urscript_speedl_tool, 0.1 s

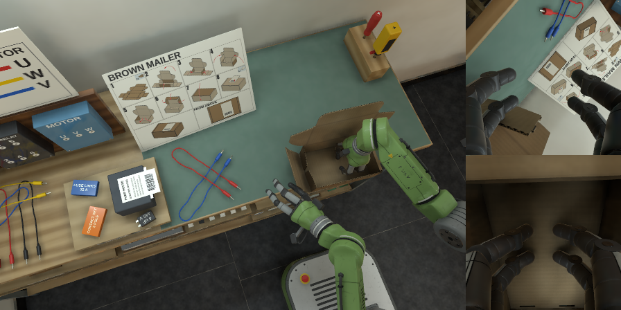R 371 1075 327, -1 100 1, 23 1 -97, 21, tips 18 -18 147, 18 19 147, -18 19 147, -18 -19 147. L 140 976 210, -56 44 71, -66 -75 -5, 62, tips 18 39 147, 18 -39 147, -18 -39 147, -18 39 146. Base. Camera 1092, 0 95 31, 100 0 0

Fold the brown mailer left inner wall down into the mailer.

speedl(in_tool([0.000, 0.000, 0.000, 0.00, 0.00, 0.00]), a=5) # right
rq_move(202) # right
set_thumb([0.000, 0.000, 0.000]) # right
set_index([0.000, 0.000, 0.000]) # right
set_middle([0.000, 0.000, 0.000]) # right
set_ring([0.000, 0.010, -0.001]) # right
speedl(in_tool([-0.047, -0.113, 0.028, 0.25, -0.06, 0.63]), a=5) # left
rq_move(119) # left
set_thumb([0.000, 0.000, 0.000]) # left
set_index([0.000, 0.000, 0.000]) # left
set_middle([0.000, 0.000, 0.000]) # left
set_ring([0.000, 0.000, 0.000]) # left
set_base([0.000, 0.000, 0.00])
